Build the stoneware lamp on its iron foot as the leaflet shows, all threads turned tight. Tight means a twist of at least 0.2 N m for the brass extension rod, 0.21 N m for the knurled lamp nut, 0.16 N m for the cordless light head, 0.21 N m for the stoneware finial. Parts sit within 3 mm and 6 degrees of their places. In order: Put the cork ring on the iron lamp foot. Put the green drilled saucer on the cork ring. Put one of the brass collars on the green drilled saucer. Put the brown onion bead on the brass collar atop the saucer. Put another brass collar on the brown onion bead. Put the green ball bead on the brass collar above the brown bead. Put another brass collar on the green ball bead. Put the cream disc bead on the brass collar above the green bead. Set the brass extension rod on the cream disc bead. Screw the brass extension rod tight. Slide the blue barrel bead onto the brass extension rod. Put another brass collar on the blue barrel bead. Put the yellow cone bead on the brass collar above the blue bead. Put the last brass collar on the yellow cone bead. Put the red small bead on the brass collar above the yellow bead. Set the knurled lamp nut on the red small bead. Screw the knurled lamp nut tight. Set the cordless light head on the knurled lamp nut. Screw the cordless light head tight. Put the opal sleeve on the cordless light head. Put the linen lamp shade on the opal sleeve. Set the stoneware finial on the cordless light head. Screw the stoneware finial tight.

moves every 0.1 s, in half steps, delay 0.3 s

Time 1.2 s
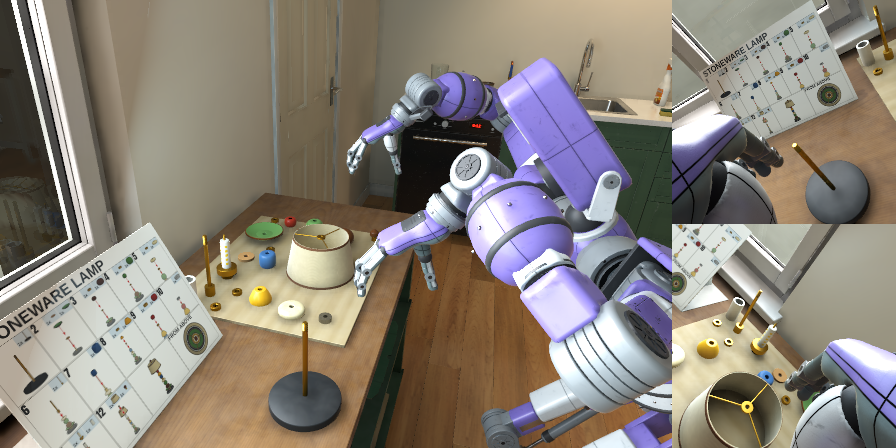C527 R532606539500600500400500501096t515488623i521606624m504606625r487607622e623574569 L532612417500600500600500499096t515512623i521394624m504394625r487393622e580591350

hold
L499500490500506500500
L497500473500516500500
L497500457500526500500
L495500447500532500500
L494500444500536500500
L494500444500534500500
L495500451500530500500
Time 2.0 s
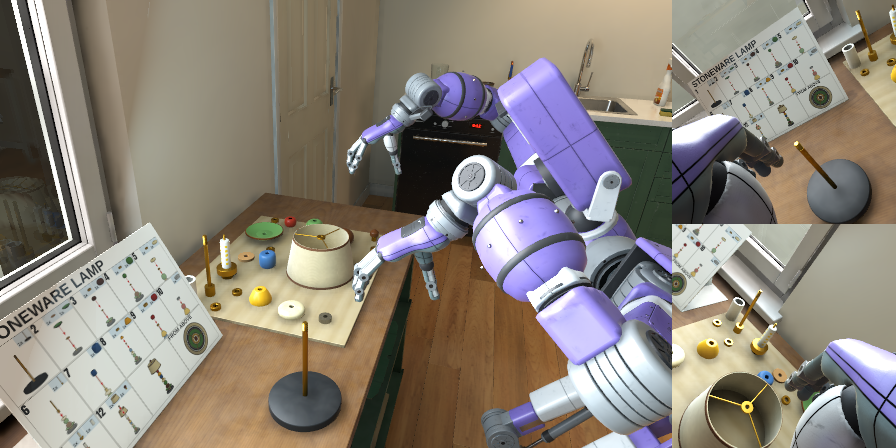C527 R532606539500600500400500501096t515488623i521606624m504606625r487607622e623574569 L531612410500600500599500485096t515512623i521394624m504394625r487393622e584594346

L496500461500524500500
L497500476500514500500
hold
hold
L500500500500500500500
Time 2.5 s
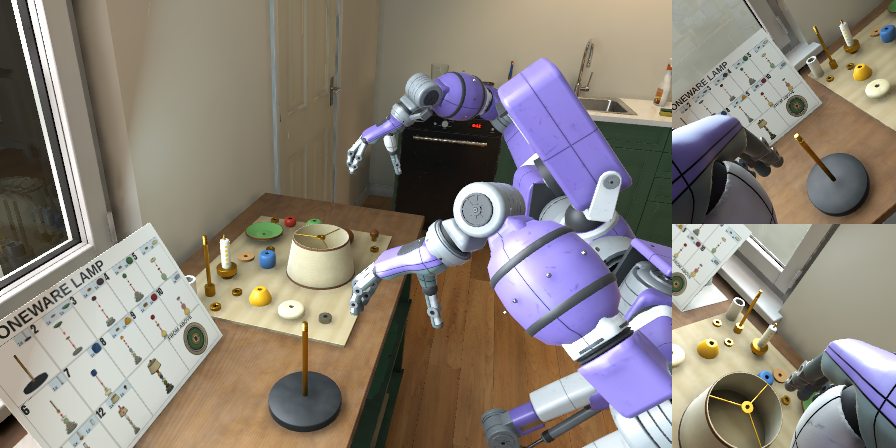C527 R532606539500600500400500501096t515488623i521606624m504606625r487607622e623574569 L530612397500600500591500458096t515512623i521394624m504394625r487393622e594601338

R500494500 L500494500
R503480499e503482499 L503480499e487502507
R503462499e503466499 L502462501e478500511
R500452500e502456497 L500452500e475492516
R499448502e503454495 L500448500e474488518
R500456500499500502500e504458497 L500458500e481484514
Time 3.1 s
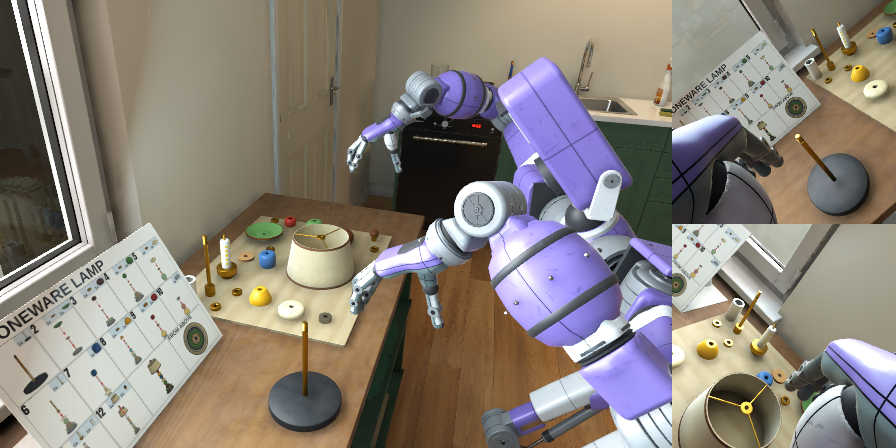C527 R532604539500600500400500501096t515488623i521606624m504606625r487607622e623573569 L530610397500600500590500457096t515512623i521394624m504394625r487393622e593601338

R500460500e504458497 L500460500e486482513
R500462500e501458498 L500462500e485482515
R498470499501500498500e498460499 L497470501e489486512
R497486501e497472501 L497486501e490496510
R497498501 Le490506510
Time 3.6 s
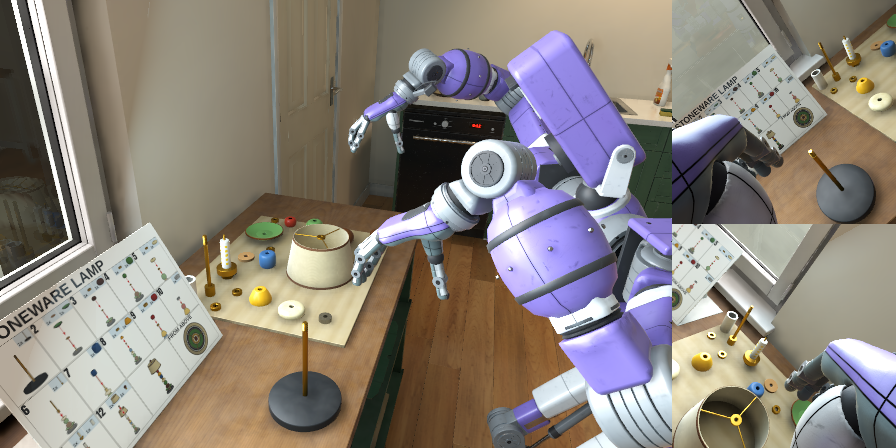C527 R532591539499600500400499500096t515488623i521606624m504606625r487607622e624560568 L530597397500600500590500457096t515512623i521394624m504394625r487393622e587597342

hold
L500500500
L500498500
hold
B504499504
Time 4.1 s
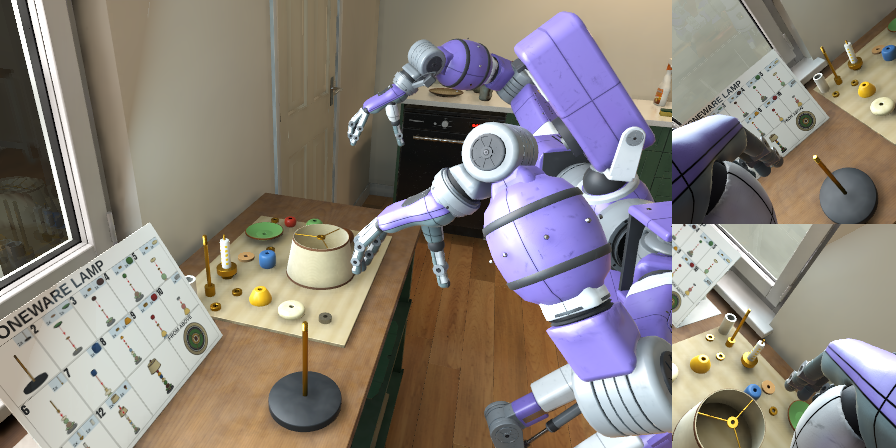C527 R532587539500600500400500500096t515488623i521606624m504606625r487607622e624555568 L530593397500600500591500457096t515512623i521394624m504394625r487393622e585597345

B514495515
B528491530
B541488543
B550486553
B555485559
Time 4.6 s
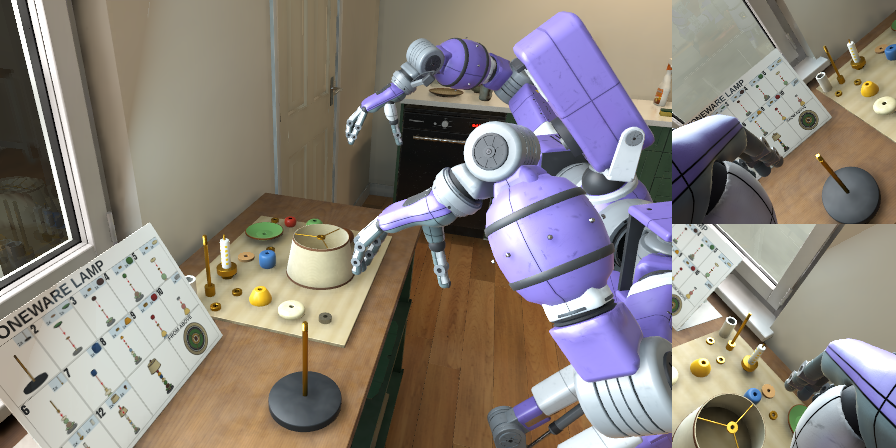C527 R529586537499600500400499499096t515488623i521606624m504606625r487607622e619555568 L530593395499600500591501459096t515512623i521394624m504394625r487393622e585597344

B556485559
B552486555
B546487550
B536489540
B524493527
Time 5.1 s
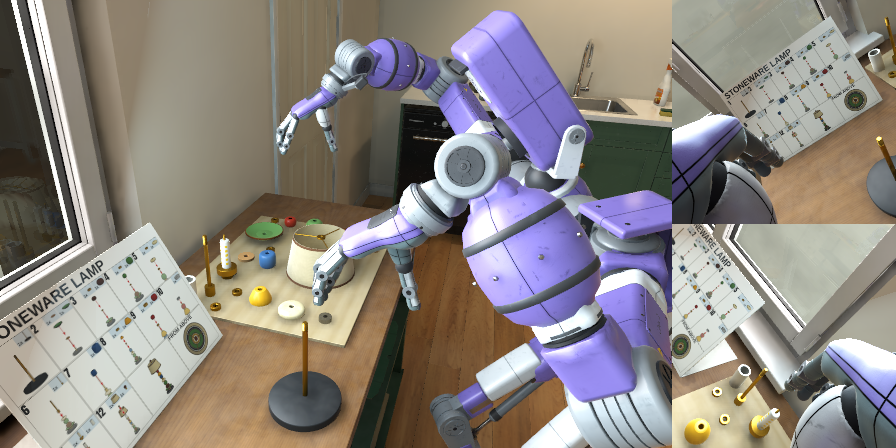C527 R486587518500600500402500479096t515488623i521606624m504606625r487607622e569555566 L515593378500600500598500478096t515512623i521394624m504394625r487393622e580597339

B510497511
hold
hold
hold
hold
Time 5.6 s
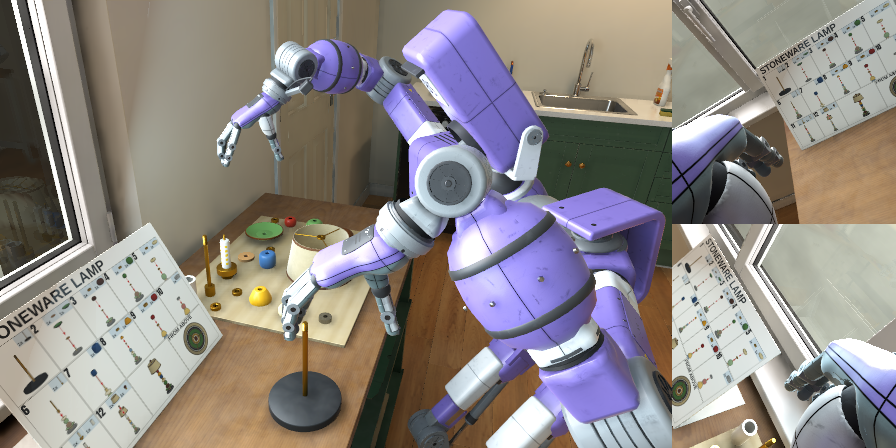C527 R461587500501600500406501466096t515488623i521606624m504606625r487607622e538555558 L508593365500600500600500491096t515512623i521394624m504394625r487393622e578597335

hold
hold
hold
hold
R502500505
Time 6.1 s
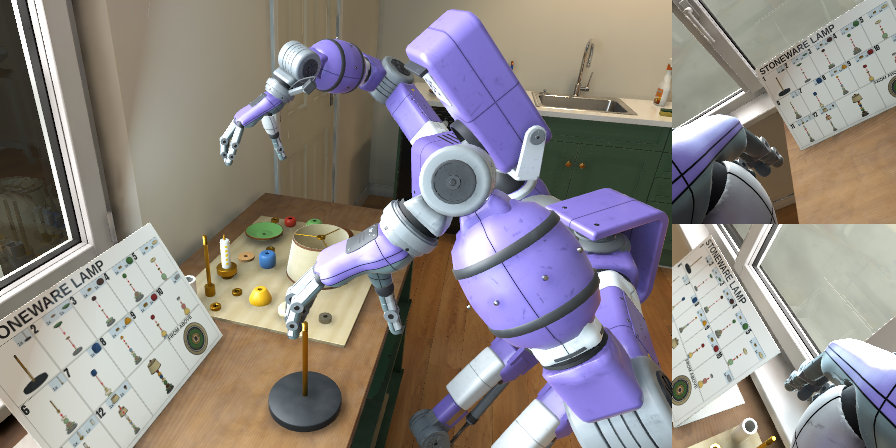C527 R462587500500600500406500467096t515488623i521606624m504606625r487607622e539555559 L509593366500600500600500491096t515512623i521394624m504394625r487393622e579597335

R503496515
R508492527500502500500e514506512
R511492538e523508517
R514492544502502501500e525514521
R516492553e526522524
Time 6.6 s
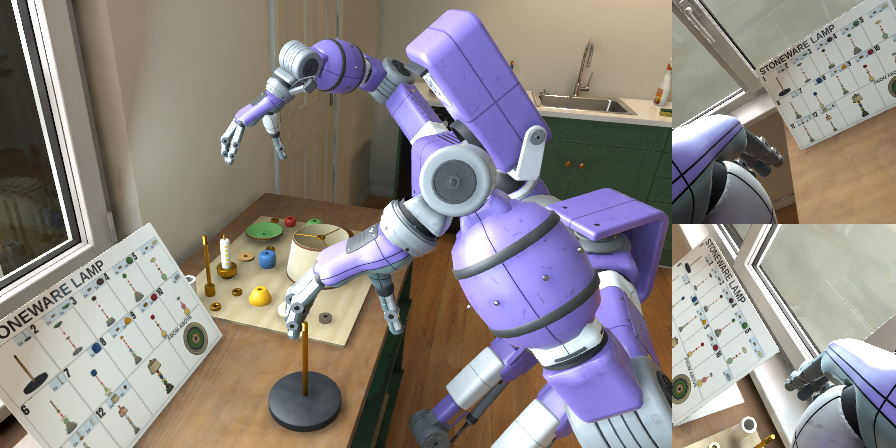C527 R463587502500600500406500467096t515488623i521606624m504606625r487607622e540556560 L509593366500600500600500491096t515512623i521394624m504394625r487393622e579597335

R520494555500500500500e527528526
R523498554498498499500e527532526
R525502553498496499500e525536525
R527506550499494497500e523540524
R525510541499490497500e516540520
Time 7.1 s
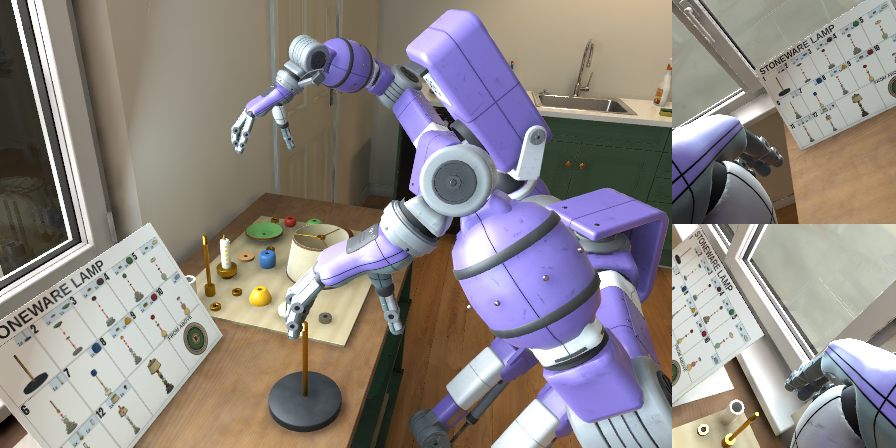C527 R467584515499600500405499468096t515488623i521606624m504606625r487607622e546561566 L509593366500600500600500491096t515512623i521394624m504394625r487393622e579597335

R524512531499488497500e508546518
R524514523497484496500e503548515
R522514514499482497500e499542511
R517514507498480499500e492540507
R514512499500478500500e486538504
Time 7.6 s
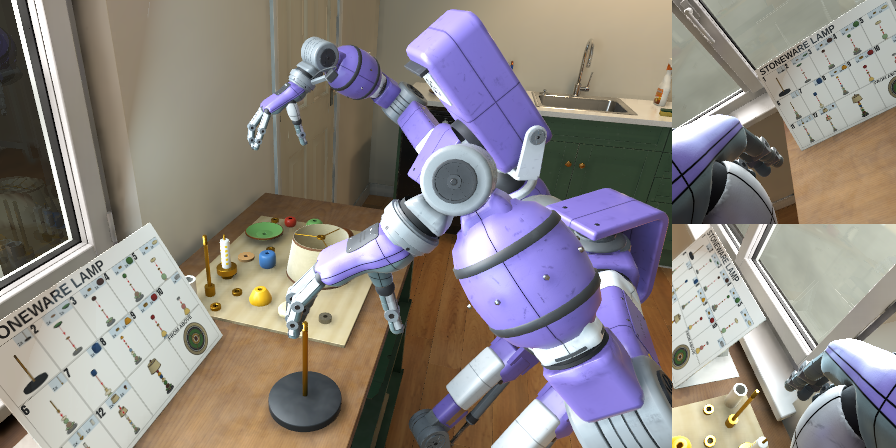C527 R474586527500600497408499461096t515488623i521606624m504606625r487607622e551573572 L509593366500600500600500491096t515512623i521394624m504394625r487393622e579597335

R512510495503478499500e479536500
R512508491503478499500e480528498
R509504489502480501500e477524496
R507500488503482502500e478520495
R506500490503486502500e481512496
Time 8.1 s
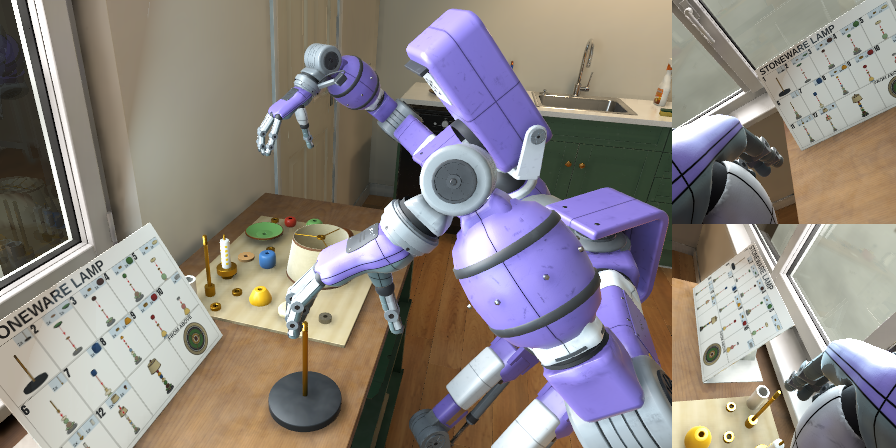C527 R478590528501600497417499444096t515488623i521606624m504606625r487607622e549584574 L509593366500600500600500491096t515512623i521394624m504394625r487393622e579597335

R505500491502488501500
R502498492502490501500
hold
hold
hold
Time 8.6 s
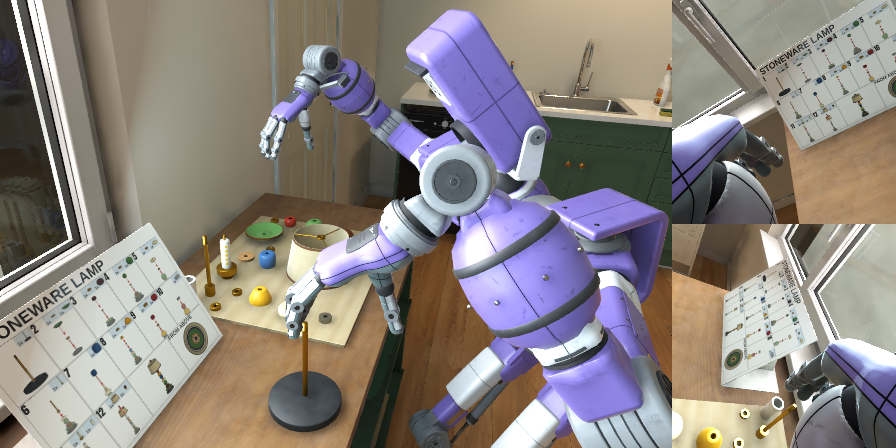C527 R480590525500600499427500431096t515488623i521606624m504606625r487607622e545588573 L509593366500600500600500491096t515512623i521394624m504394625r487393622e578597335

hold
Ri499500500m500493500r500499500
Ri497500500m500467494r500480501
Ri495500500m501445473r501448487
Ri495500500m502450457r502438457
Rm502474462r502460447
Rm501493479
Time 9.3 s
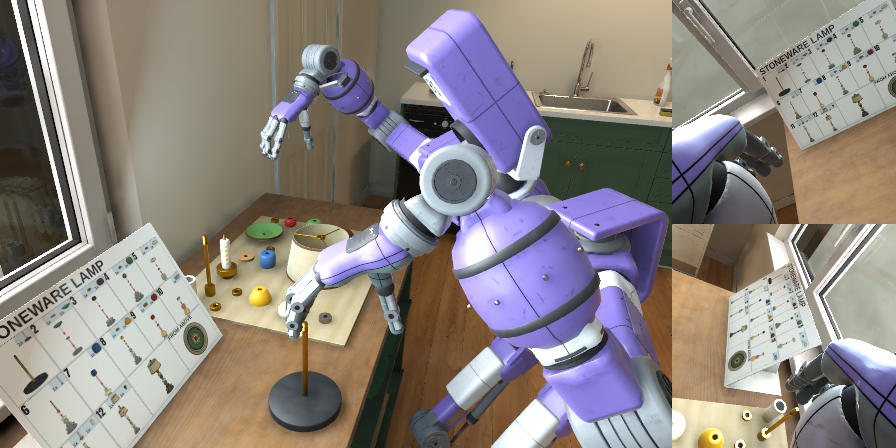C527 R480590525500600500429500430096t515488623i520606624m504593625r487601622e543589573 L509593366500600500600500491096t515512623i521394624m504394625r487393622e578597335

Rm500498493r501499488
Rm500499495r500500495
Rm500500496r500500497
hold
hold
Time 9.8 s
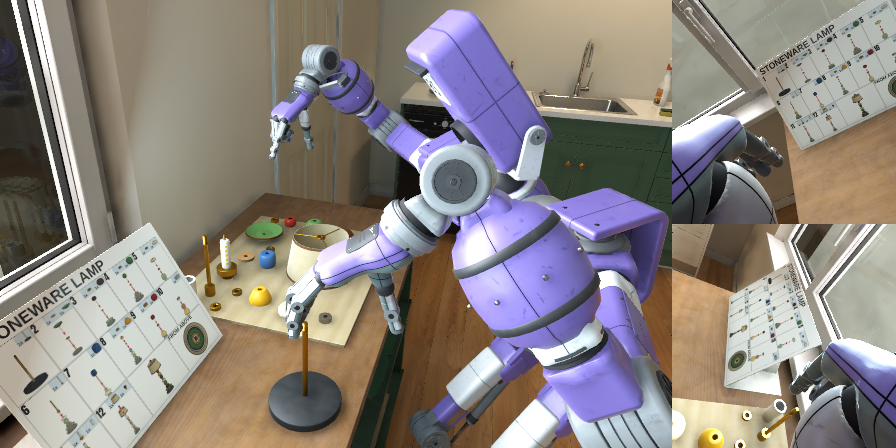C527 R480590525500600500429500430072t515488623i515605624m506544578r490540569e543589573 L509593366500600500600500491096t515512623i521394624m504394625r487393622e578597335

hold
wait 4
R487526511497506498500t500502501i500494502
R474556522493512496500t500507502i500487502
R466574532493516496500t500512501i500484498e550484514
R460584535490518497500t500513501i500489496e536488509
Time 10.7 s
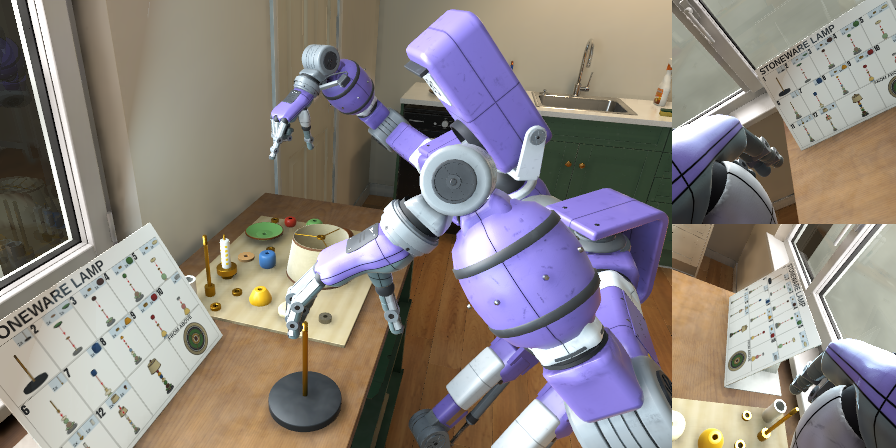C527 R480590525500600500429500430072t515488623i515605624m506544574r490540566e543589573 L509593366500600500600500491096t515512623i521394624m504394625r487393622e578597335

R456588537489518496500i500491488e522496505
R458590538490518497500i500496493
R459588537490520497500t500501497i500496493
R459590537491520495500t500505492i500497495
R457590536491520495500t500508488
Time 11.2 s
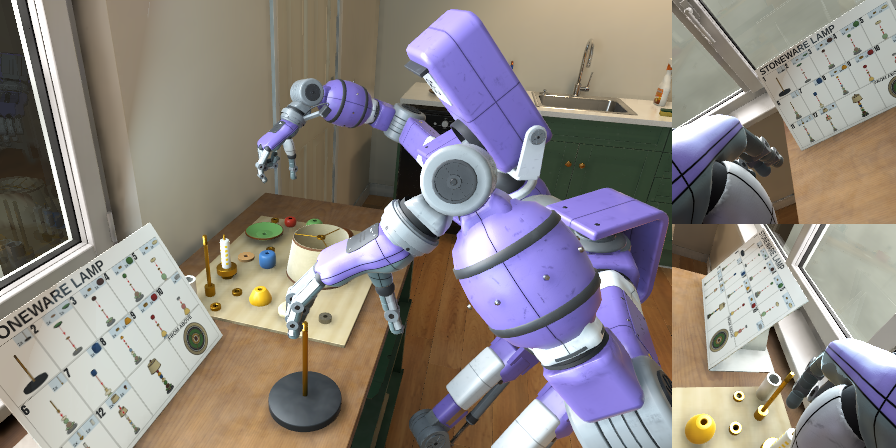C527 R470612534504599490419498442045t515504626i515583617m506544574r490540566e553586576 L509593366500600500600500491096t515512623i521394624m504394625r487393622e579597335

R456592537490520497500t499504493
R459588537490518497500t500504492
R460588535491518495500t500502500i500498499
R458588534491520495500t500507500i501493498m500500497r500500497
R457592536490520497500t500501498i500501500m500499500r501500500
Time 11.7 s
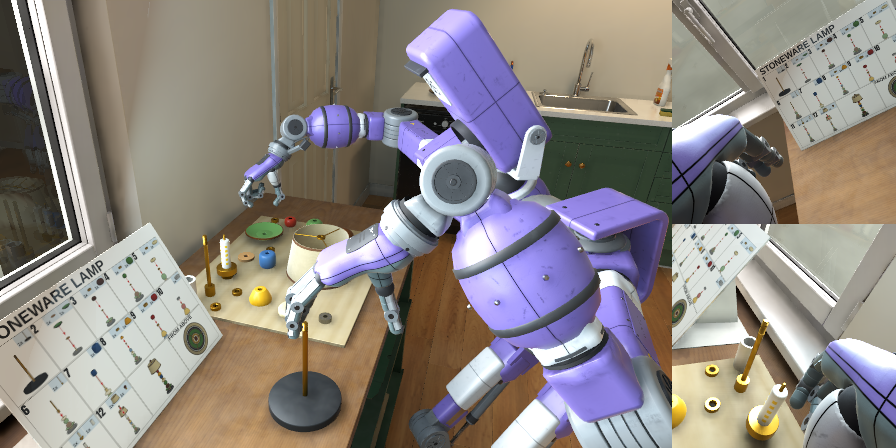C527 R458637543506598480409497458036t515511615i515580611m506544574r490540566e550588575 L509593366500600500600500491096t515512623i521394624m504394625r487393622e579597335

R459590537490520497500t500499496m500500501r500500501
R460586535491518495500
R467570527493516496500t500499498
R475554520497512498500
R487528511498506499500
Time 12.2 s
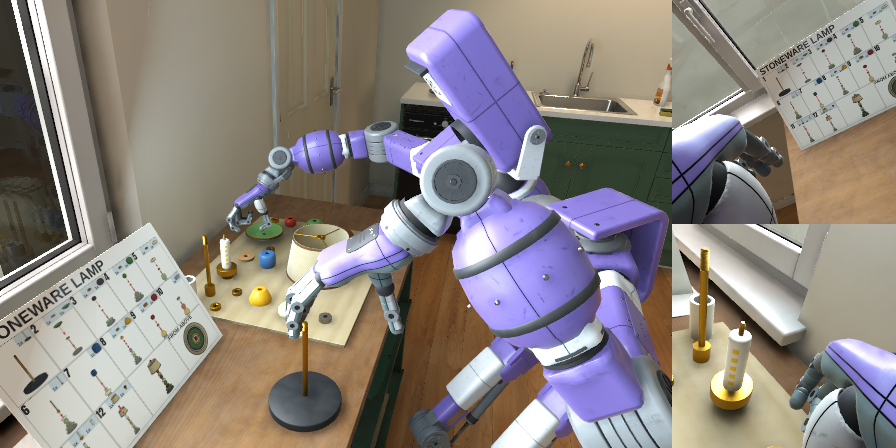C527 R447661553507595470403499475033t515514610i515580610m506543574r490540566e539597571 L509593366500600500600500491096t515512623i521394624m504394625r487393622e579597335

R496508503
hold
hold
R504520493
R506542485
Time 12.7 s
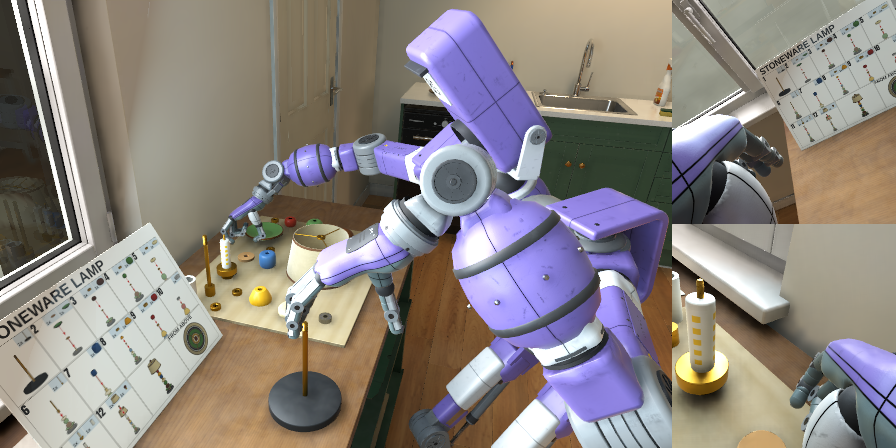C527 R443671556506594466402500482034t515514609i515580611m506544575r490540566e532605567 L509593366500600500600500491096t515512623i521394624m504394625r487393622e579597335

R507548483
R504540489502502501500
R503530495
R501520498
R500510500
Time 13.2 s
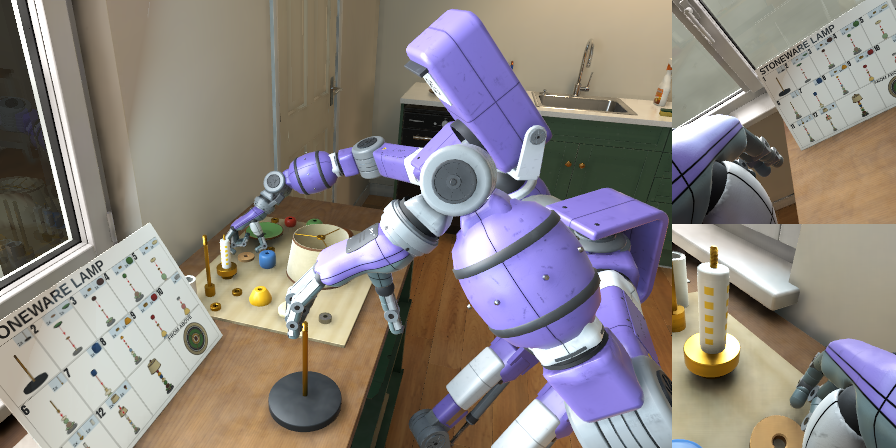C527 R444679554506594466402500482034t515514609i515580611m506544575r490540566e532607566 L509593366500600500600500491096t515512623i521394624m504394625r487393622e579597335

hold
hold
Rt501506498i501495498
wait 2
Rt500502500i500501500
Rt500502500i500499500m500500499r500500499
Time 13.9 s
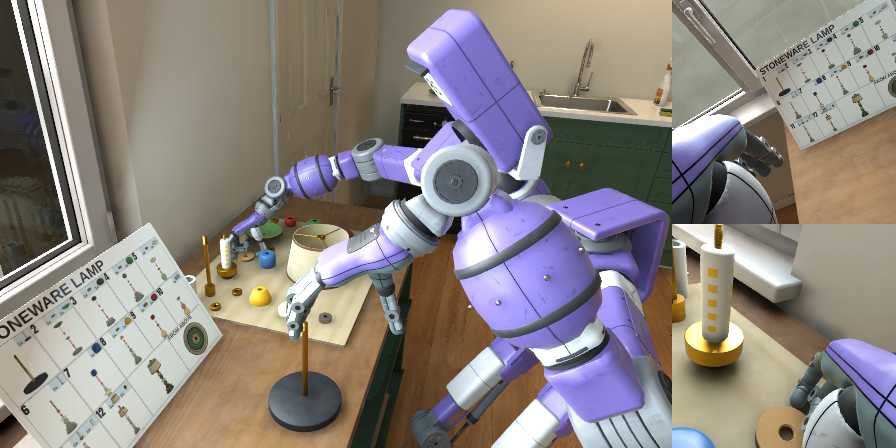C527 R444681553505594467401500483033t516514608i516580610m506544575r490540566e532608566 L509593366500600500600500491096t515512623i521394624m504394625r487393622e579597335

Rt500503499i500497499m500500497r500500497
hold
Rt500504499i500495499m500500497r500500497
Rm500500497r500500497
Rm500500497
Rm500500497r500500497
R500484500m500500497
R500454500
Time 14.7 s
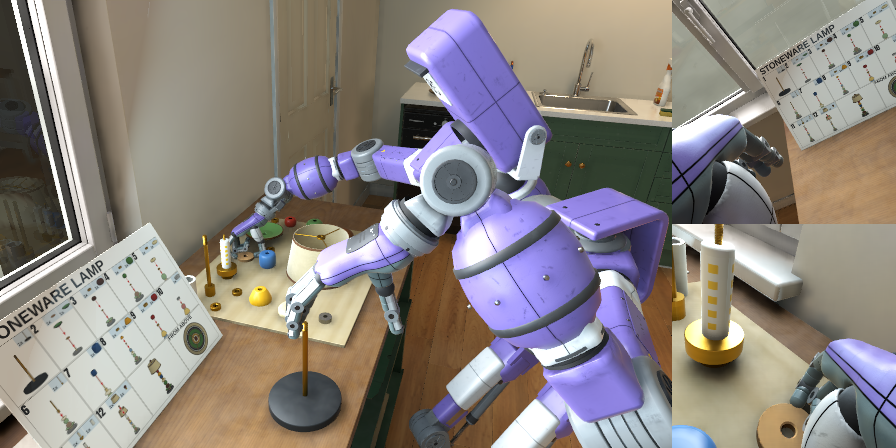C527 R444682553505594467401500483027t517519606i516577607m506544570r490540562e531608566 L509593366500600500600500491096t515512623i521394624m504394625r487393622e579597335

R501424498m500500497r500501498
R503408495500498500500
R506402485498496499500
R509404471498494499500r500501499
R515414453500492500500
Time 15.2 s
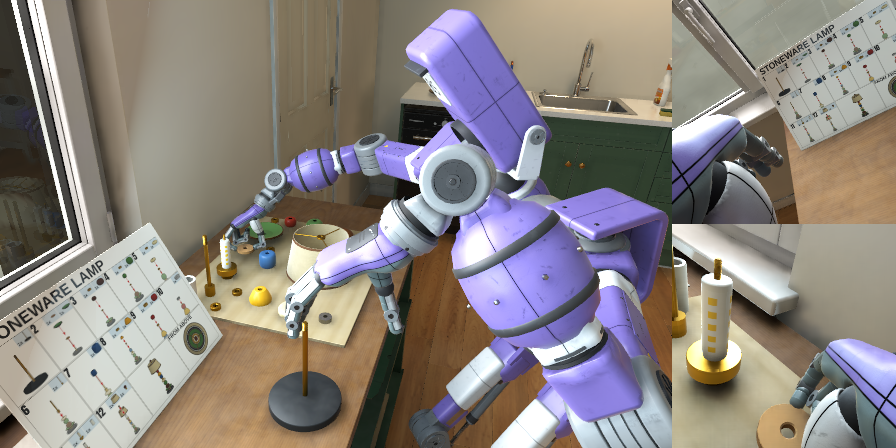C527 R444673553506594467401500483027t516519606i516577608m506544566r490541559e534604568 L509593366500600500600500491096t515512623i521394624m504394625r487393622e579597335

R520424436500488500500
R525442422498486499500
R528462413498484499500
R530476405500482500500
R530486400500482500500
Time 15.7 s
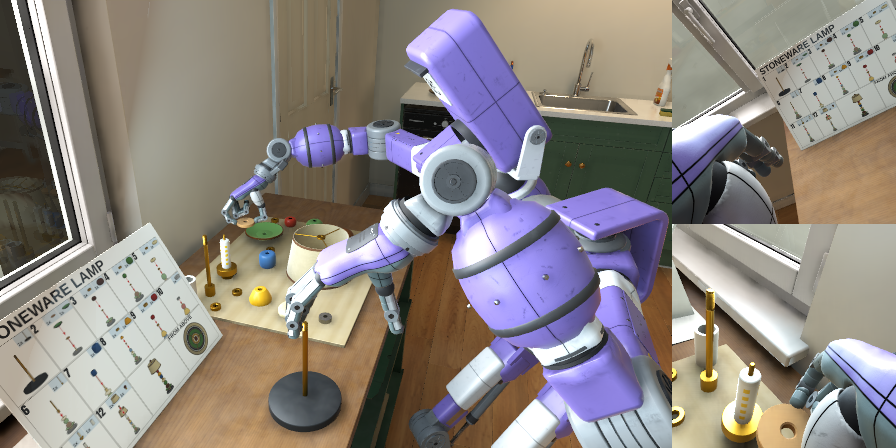C527 R448648543508594467403500476027t516519606i516577608m506544564r490542557e540595572 L509593366500600500600500491096t515512623i521394624m504394625r487393622e579597335

R530490400498482499500
R531492403498482499500
R531492403498482499500
R531492403498482499500
R531492403500482500500e468514484
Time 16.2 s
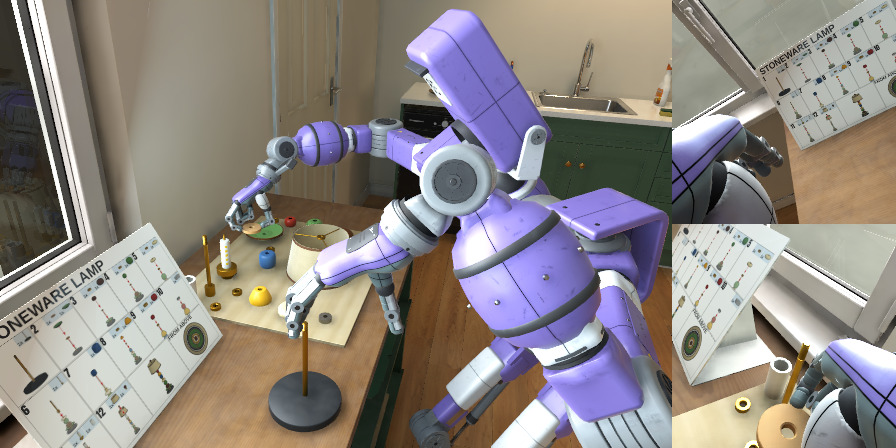C527 R456642517513594469408500461027t516519606i516577608m506544564r490542557e540595572 L509593366500600500600500491096t515512623i521394624m504394625r487393622e579597335

R531490403500484500500e463512480
R530490400497482501500
R531494403498482499500
R531492398500482500500
R529490402500482500500
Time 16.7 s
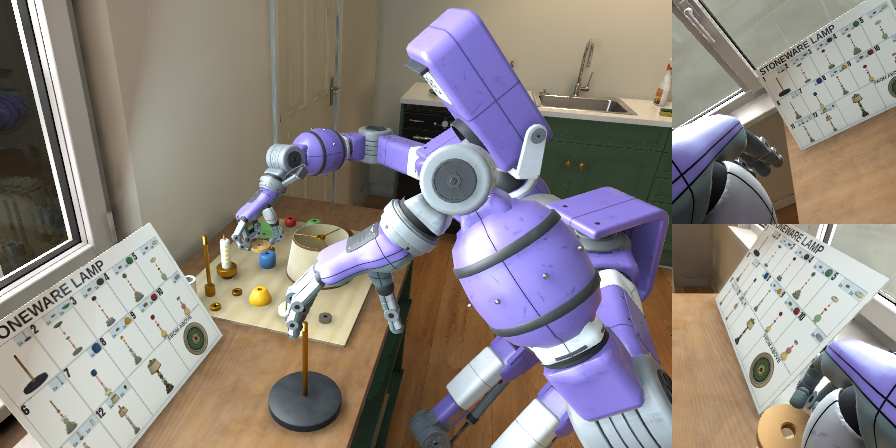C527 R465639490518594472416500446027t516519606i516577608m506544564r490542557e532599567 L509593366500600500600500491096t515512623i521394624m504394625r487393622e579596335

R532490401500482500500
R532492401500484500500e446514445
R533492399497482501500e445510438
R532490401500482500500
R531490403500484500500
